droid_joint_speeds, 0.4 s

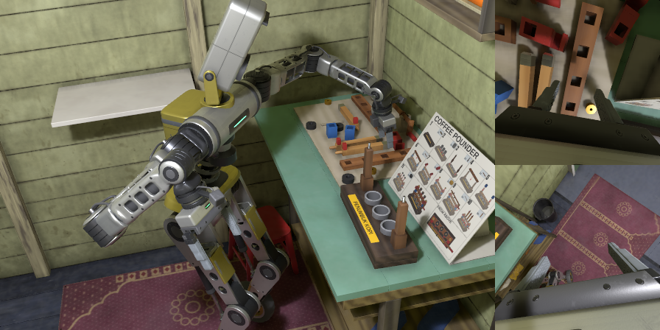R joints 146 98 -103 112 -88 108 -165, 336 -471 362, 42 0 -91, 0 -100 0, 110. L joints 83 81 -95 93 -100 72 55, 422 497 101, 13 11 -98, 65 -76 0, 66. Torso joints 404. Base. Camera 854 -1163 1162, -44 70 -57, 87 49 -7

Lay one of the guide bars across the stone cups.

[0.00, 0.00, 0.00, 0.00, 0.00, 0.00, 0.00, 0.00, -0.08, -0.03, -0.03, -0.04, -0.01, -0.11, 0.01, 0.40, 0.000, 0.000, 0.000, 0.000]
